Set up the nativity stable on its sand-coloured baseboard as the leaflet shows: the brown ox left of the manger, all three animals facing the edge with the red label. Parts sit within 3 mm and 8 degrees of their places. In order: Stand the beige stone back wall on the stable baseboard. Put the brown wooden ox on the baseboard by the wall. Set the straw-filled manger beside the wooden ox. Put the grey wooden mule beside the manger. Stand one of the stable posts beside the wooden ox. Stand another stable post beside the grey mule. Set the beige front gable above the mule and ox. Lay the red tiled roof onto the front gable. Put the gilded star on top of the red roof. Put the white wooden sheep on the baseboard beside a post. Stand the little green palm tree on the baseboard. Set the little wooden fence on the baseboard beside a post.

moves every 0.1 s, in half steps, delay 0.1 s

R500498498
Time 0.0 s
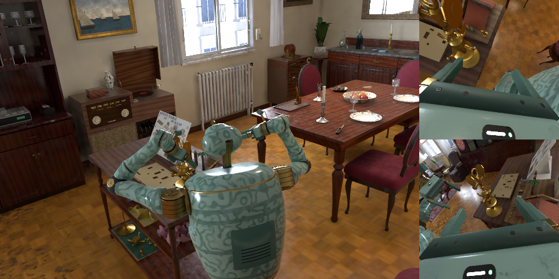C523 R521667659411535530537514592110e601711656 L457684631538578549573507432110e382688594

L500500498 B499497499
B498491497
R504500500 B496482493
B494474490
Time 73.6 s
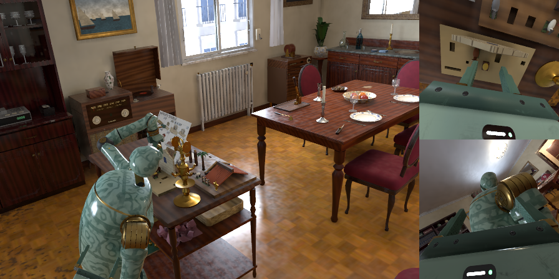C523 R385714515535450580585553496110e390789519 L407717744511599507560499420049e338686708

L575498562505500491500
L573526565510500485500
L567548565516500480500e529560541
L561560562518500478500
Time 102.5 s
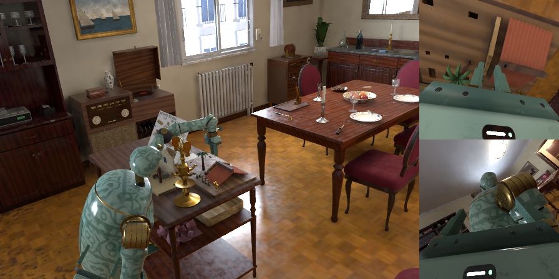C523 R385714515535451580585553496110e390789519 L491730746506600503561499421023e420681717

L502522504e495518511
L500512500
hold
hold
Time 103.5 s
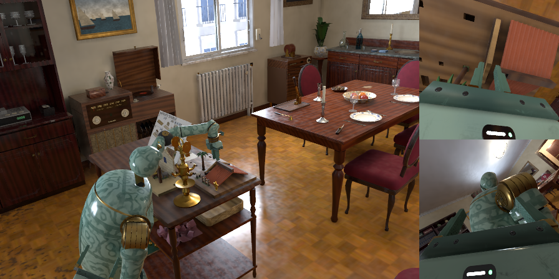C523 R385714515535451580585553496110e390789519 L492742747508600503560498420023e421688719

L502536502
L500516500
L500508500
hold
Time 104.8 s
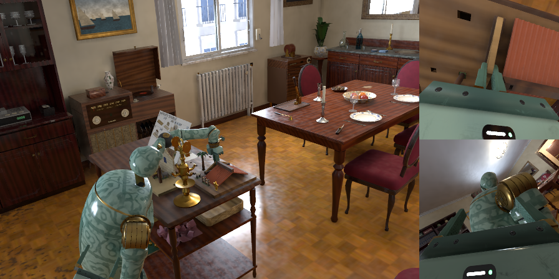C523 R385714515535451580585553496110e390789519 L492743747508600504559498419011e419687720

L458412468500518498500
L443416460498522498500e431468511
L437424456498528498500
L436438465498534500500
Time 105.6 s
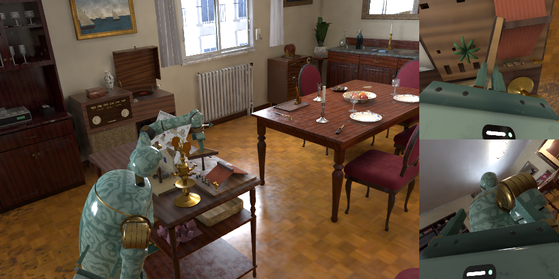C523 R385714515535450580585553496110e390789519 L470716736512599500522498403011e395678723

L419466495500538504500e440506504
L415466495501538506500e440506500
L413468493501538506500
L409470492500538504500
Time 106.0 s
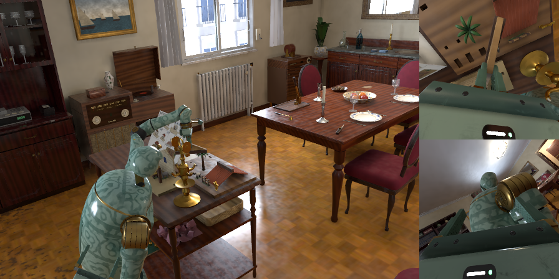C523 R385714515535451580585553496110e390789519 L453708734510599498494499400011e381679724

L405472494498538504500
L401480496498540504500
L397488497500540504500
L393496499500538502500e416502465
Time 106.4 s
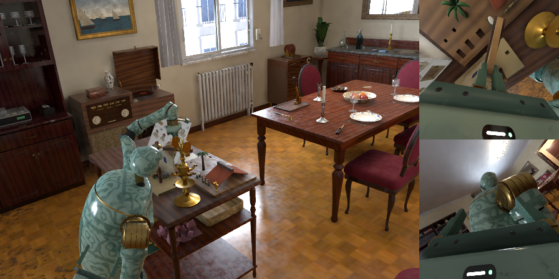C523 R385714515535451580585553496110e390789519 L430703733508600496461500408011e360679719

L394506501498538502500
L396516503498538502500
L398522505498538502500
L410534504500538500500
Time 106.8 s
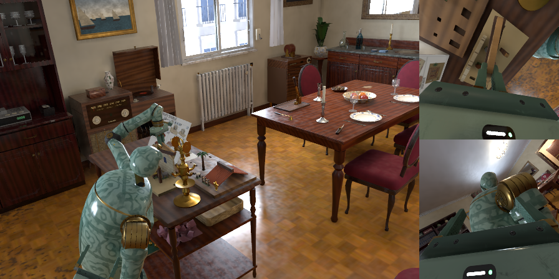C523 R385714515535451580585553496110e390789519 L410705733507600495439500420011e346681711

L426546502500536500500e446524464
L454546501498526502500e466526482
L480538502500514502500
L496526500
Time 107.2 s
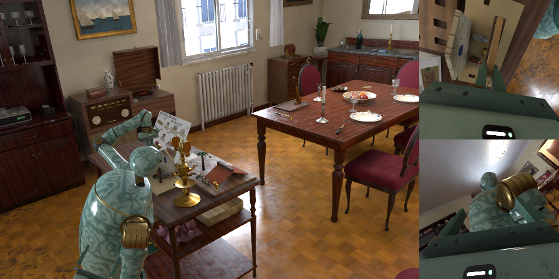C523 R385714515535451580585553496110e390789519 L395714734506600493422500438011e334685704

L498514500
hold
hold
hold
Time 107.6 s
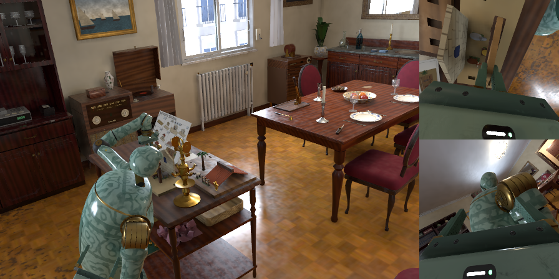C523 R385714515535451580585553496110e390789519 L394718734505600493420500440011e333687704

L500500500
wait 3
L500500500
L500504500500500498500
L500508500
L500508500500500498500
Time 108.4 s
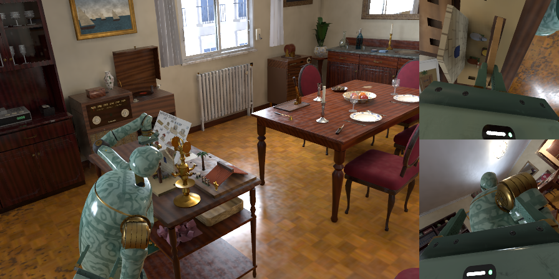C523 R385714515535451580585553496110e390789519 L394718734506600493420500440011e332688704

L500508500
L500510500
L498510500
L498510500
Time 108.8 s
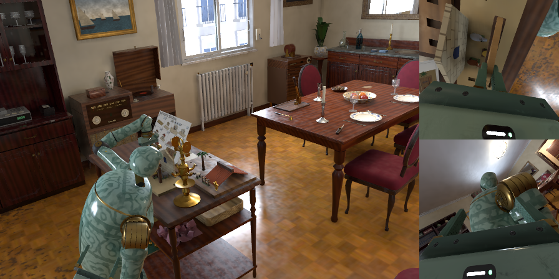C523 R385714515535451580585553496110e390789519 L394721735506600493420501440011e332690704

L500510498
L500508498
L500504500
hold
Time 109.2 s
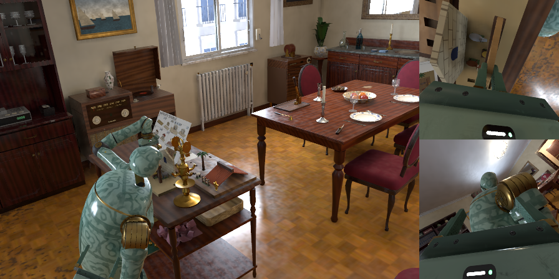C523 R385714515535451580585553496110e390789519 L394723734506600494420501439011e331691704

hold
L500500500
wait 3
L500500500500500500514
hold
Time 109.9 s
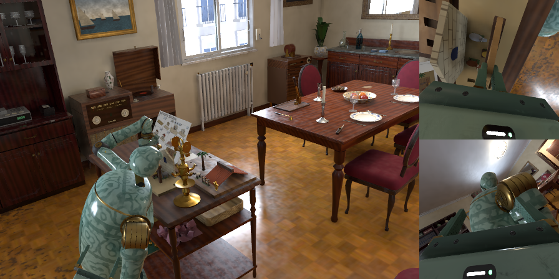C523 R385714515535450580585553496110e390789519 L394723734506600493420501439011e331691704

hold
hold
L498492500
L498468500
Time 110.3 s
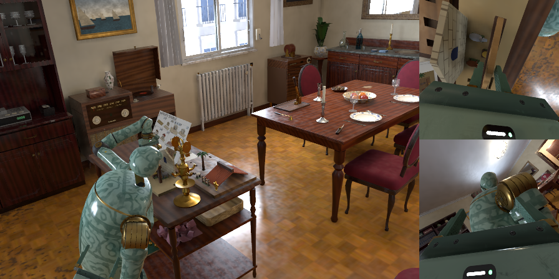C523 R385714515535451580585553496110e390789519 L394723735506600493420501440025e331691704

L504442502498500500500
L528432501492500499500
L558438500488502501517
L586464499484502504500e584468551
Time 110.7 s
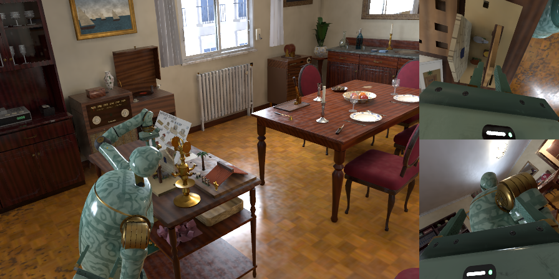C523 R385714515535450580585553496110e390789519 L400709735506599488420497440030e340680706

L604490499481500508500e597486564
L608506498479500508500e605494561
L608512496479500508500e608498551
L608514496481500506500e611500540
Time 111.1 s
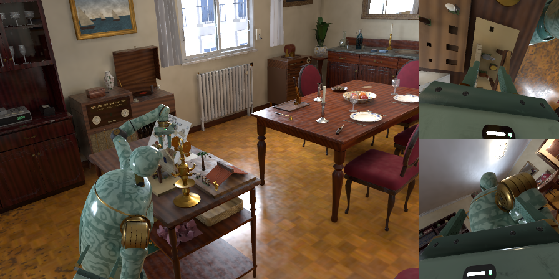C523 R385714515535450580585553496110e390789519 L420708734500597475420485442042e356677716

L608516496484500504500e608502529
L608518498488500499500
L611518500489500495500
L613518500493498489500
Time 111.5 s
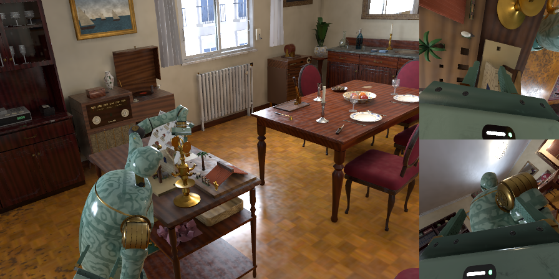C523 R385714515535451580585553496110e390789519 L447712734496593463420475445042e386676722

L613520500498498482500
L613520502502496480500
L615520502504496477500
L615524504503496475500
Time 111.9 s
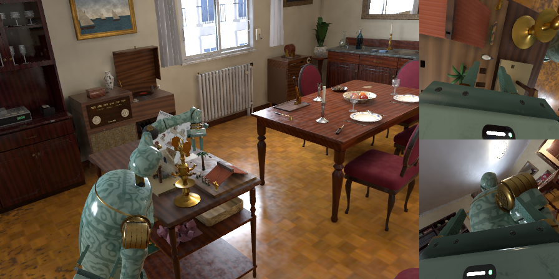C523 R385714515535451580585553496110e390789519 L472716734508592463418485444042e405678721

L613530504503496475500
L605542503501496476500
L591550502500496480500
L557548502499498486500
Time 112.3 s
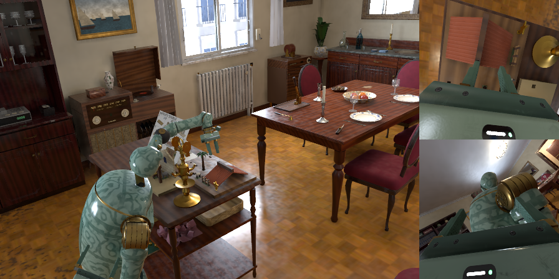C523 R385714515535451580585553496110e390789519 L495725734523590463418497442042e420684718

L524540501
L506526501
L502514502
hold
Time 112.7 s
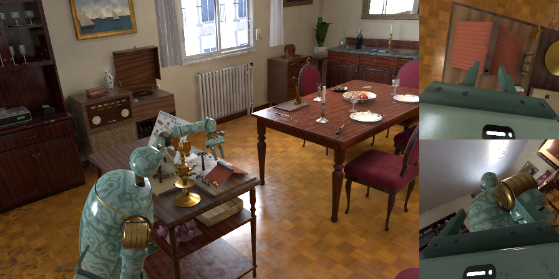C523 R385714515535451580585553496110e390789519 L498731734525589463418499442042e421687719

L498500500
hold
hold
hold
L505522491500500498500
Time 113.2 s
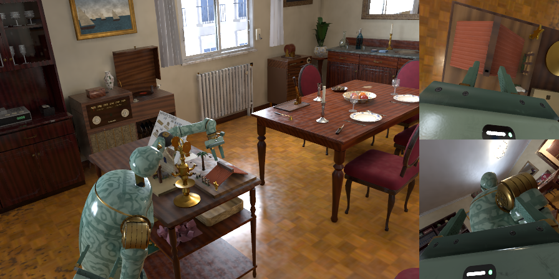C523 R385714515535451580585553496110e390789519 L498732735526589463419500442042e421688719

L510542483
L510542483
L509528487
L505516493
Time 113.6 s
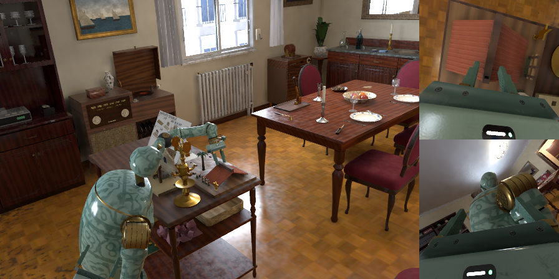C523 R385714515535451580585553496110e390789519 L500738732526589463419500442042e420690721

L502508498
hold
hold
L498498500502500498460
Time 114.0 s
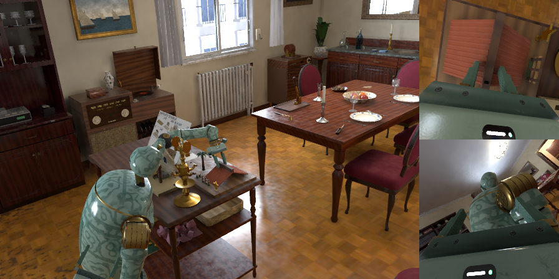C523 R385714515535451580585553496110e390789519 L501741731526589463419500442042e421691721

L498498500502500500460
L500498500500500500466
L500500498
L498496500500498500500
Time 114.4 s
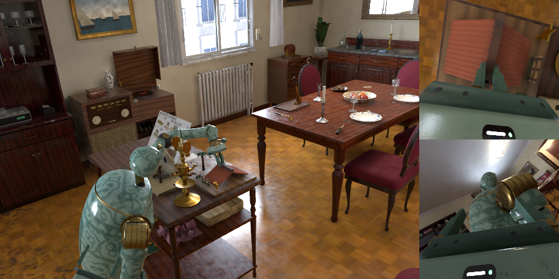C523 R385714515535451580585553496110e390789519 L501741731527589464419501442016e420691721

L498472502500494500500e498496502
L496442502500488500500
L481422508498478502500
L461412514496468504500
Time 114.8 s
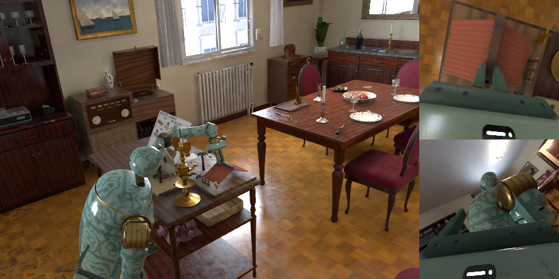C523 R385714515535451580585553496110e390789519 L500735732528589465422501438016e419689721

L445418516495464507500
L431428513493464509500
L425434510491466509500
L420438509491466509500
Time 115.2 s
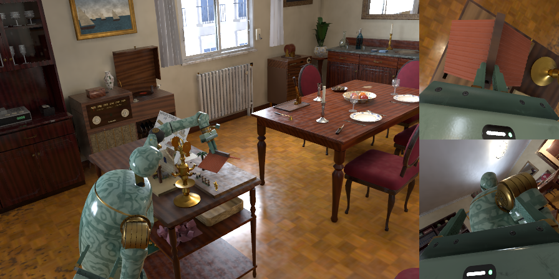C523 R385714515535450580585553496110e390789519 L489718735532590470440495420016e406682723

L416444507491464511500
L412450505491464511500e429506510
L410458504493464511500
L406468502493464509500
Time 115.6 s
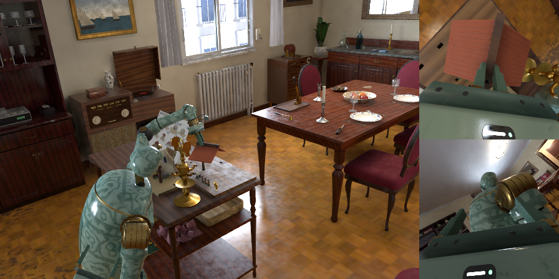C523 R385714515535450580585553496110e390789519 L471706737534590473464486408016e390681725

L401474498497464506500
L401480498501466506500e431552511
L409486500502468504500e445558510
L422492500504472502500
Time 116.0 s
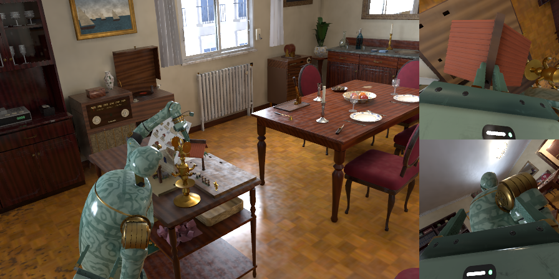C523 R385714515535451580585553496110e390789519 L450700737537591481492483402016e373690727

L423492498506474501500e441524490
L415492499510472501500e421502474
L407494500512468501500
L403498500512466499500
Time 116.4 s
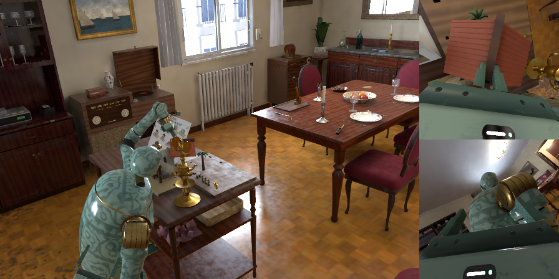C523 R385714515535451580585553496110e390789519 L433698737540592495513488402016e359696725

L403502500512466499500
L401506500512466499500
L403512498512466499500e422526446
L415526499510464499500
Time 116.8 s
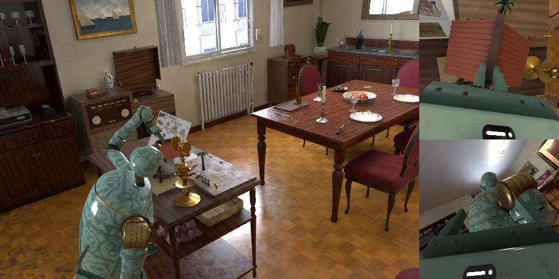C523 R385714515535451580585553496110e390789519 L412699737540591514539497408016e340699715

L432536499506466499500
L458540498502476500500
L482536498500488500500
L496524500500496502500
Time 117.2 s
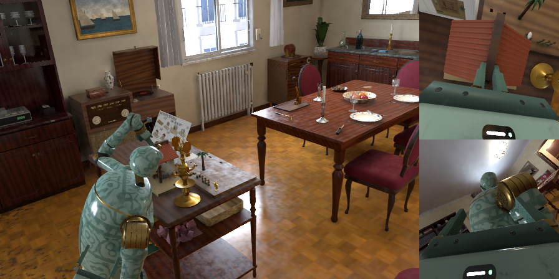C523 R385714515535451580585553496110e390789519 L398707737536589528559501419016e328707705

L498510500
L498502500
hold
hold
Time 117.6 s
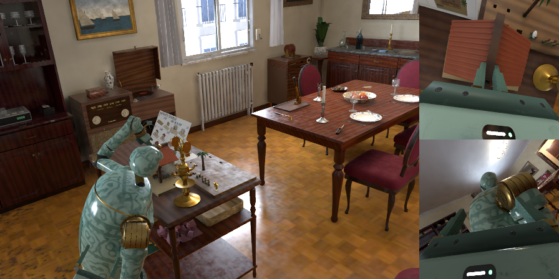C523 R385714515535451580585553496110e390789519 L397710737535589528561501421016e327709704

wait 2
L500500498
L500504498498500498500
L500506498498500496500
L498508500
L498508498
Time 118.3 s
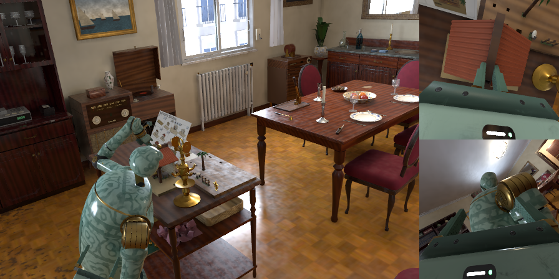C523 R385714515535451580585553496110e390789519 L397711737536589527561500421016e327711704

L500508498
L500510500
L500508500
hold
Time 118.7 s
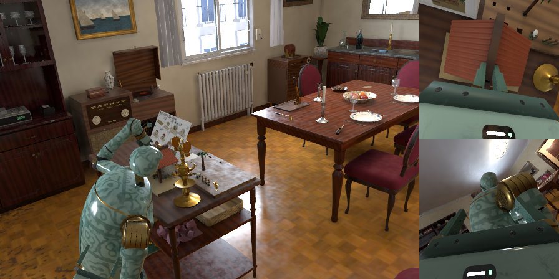C523 R385714515535451580585553496110e390789519 L397714737536589527561499421016e326712704

hold
L500502500500500500513
hold
hold
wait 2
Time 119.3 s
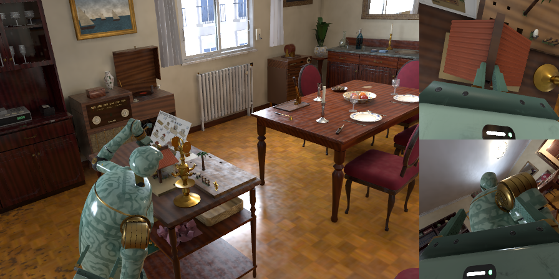C523 R385714515535450580585553496110e390789519 L397714737536589527561500421016e326713704

hold
L498498500
L495480494500504500500e504490504
L493454489498506500500e504474504
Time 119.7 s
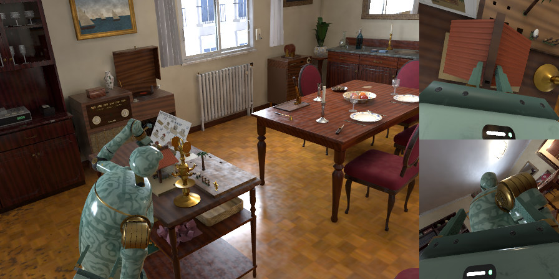C523 R385714515535450580585553496110e390789519 L397714737536589527561500421029e326713704

L506444479498516500500e511462509
L529448469500528502503e522462522
L551458464500536502500
L568468461500538500500
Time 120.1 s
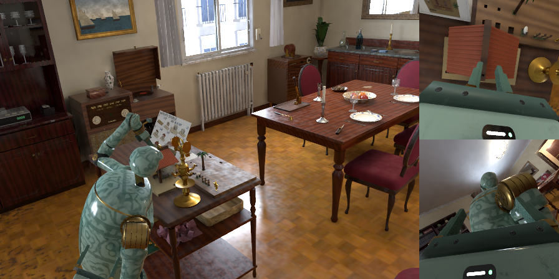C523 R385714515535450580585553496110e390789519 L399704733539590522550500414030e329706706

L580480457498536500500
L586488459498536500500
L588494460498538500500e582494556
L590498460498538500500e590500555
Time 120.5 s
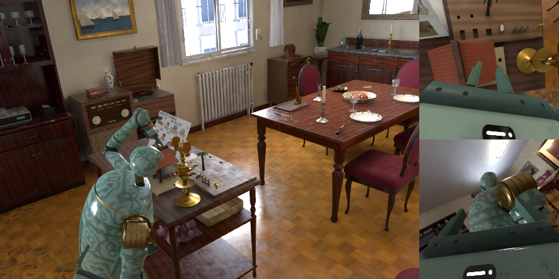C523 R385714515535450580585553496110e390789519 L416699724542590511525500403032e341700716

L594504460498536500500e596504550
L594510462500536500500
L587514467500536500500e586502529
L579516471498532500500e551480511
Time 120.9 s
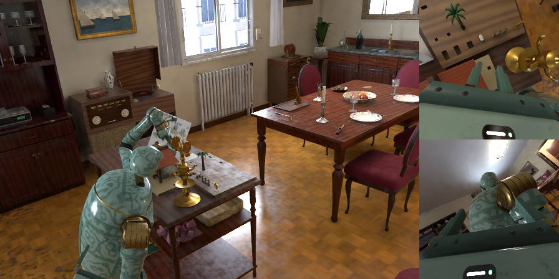C523 R385714515535450580585553496110e390789519 L438700715542591497494500400032e366700728

L575518472498530500500e530456497
L581522467498532498500e531448493
L589530462498536498500
L586536461498538498500
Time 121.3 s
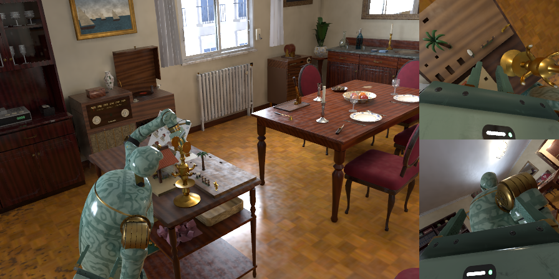C523 R385714515535450580585553496110e390789519 L455705708538592487470499405032e374688727

L582538457498536498500
L578542457498536498500
L574550458498536498500
L568560459498536496500
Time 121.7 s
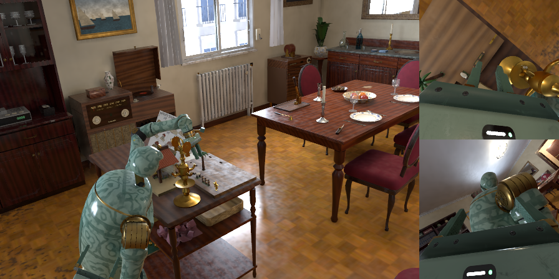C523 R385714515535450580585553496110e390789519 L471712700532592478448498415032e384680724

L560570461500536496500
L549582467500536496500
L535584472500532496500
L518570484500522498500
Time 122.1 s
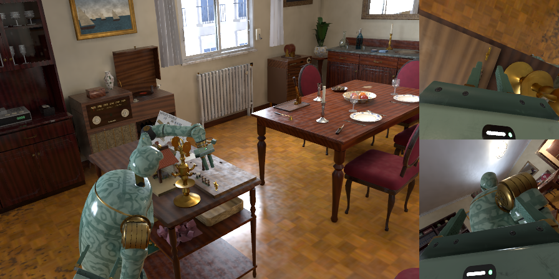C523 R385714515535450580585553496110e390789519 L484727692526592470427498432032e399679723

L505548491500512498500
L500526498
L498512500
hold
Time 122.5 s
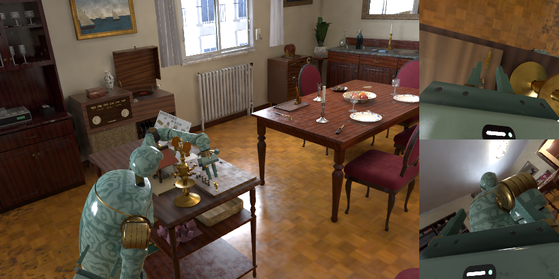C523 R385714515535451580585553496110e390789519 L487739690523591467420499440032e404682723

L500500500
hold
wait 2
L509530489500500498500
L518556480500498496500
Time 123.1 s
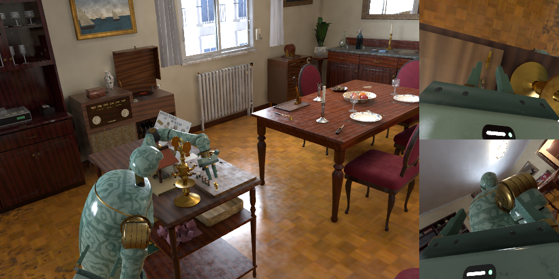C523 R385714515535451580585553496110e390789519 L487739690523591467420499440032e404682723

L516554482
L511534487
L505516491
L502508496
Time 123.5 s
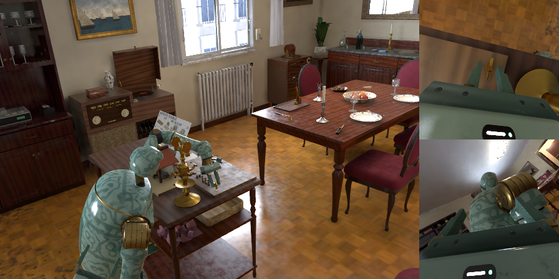C523 R385714515535451580585553496110e390789519 L491750686525591467420500440032e409684723

hold
hold
L498498500500500500468
hold
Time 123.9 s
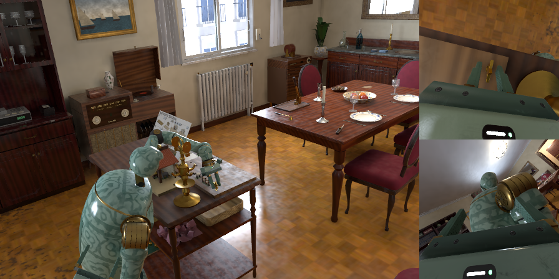C523 R385714515535451580585553496110e390789519 L491751686525591467420500439029e409685723

hold
hold
L500496500
L500476500
L498452500
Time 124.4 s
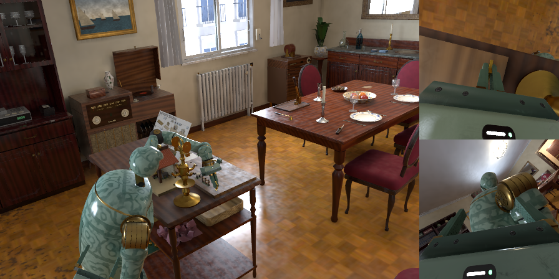C523 R385714515535451580585553496110e390789519 L491751686525591467420500439006e409685723

L495432507
L490422515e478484498
L474422535
L460428557500498500500
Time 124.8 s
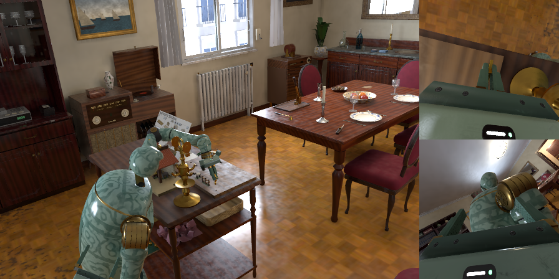C523 R385714515535450580585553496110e390789519 L490737687526591467420500439006e405681722

L451436572
L450442576502498502500
L448446576502498502500
L446448578
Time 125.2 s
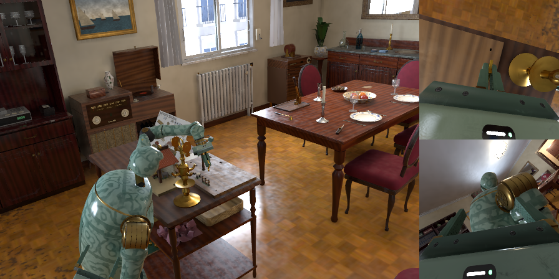C523 R385714515535451580585553496110e390789519 L480723702527591467421501438006e394682725

L446448578500498502500
L450450576e474500501
L458458563e484496498
L469470546e489490495
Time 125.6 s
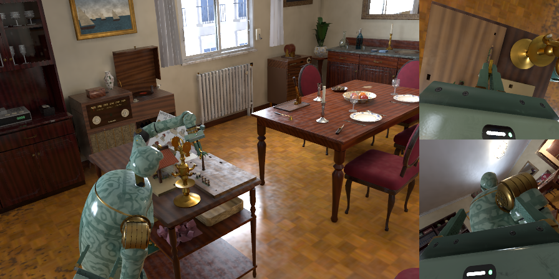C523 R385714515535450580585553496110e390789519 L468711718528590467422501437006e385683726

L482484524e496494496
hold
hold
hold
